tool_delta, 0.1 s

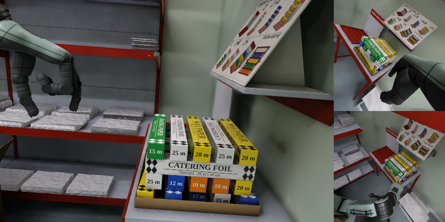R -221 124 464, 10 99 4, 92 -11 38, 35, tips 20 19 149, 20 93 150, 8 53 90, -13 48 80. Base. Camera 1210, 2 25 97, 100 -7 0

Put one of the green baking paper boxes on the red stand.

R500500500500500500501t500500500i500500500m500500499r499500500 B509500540
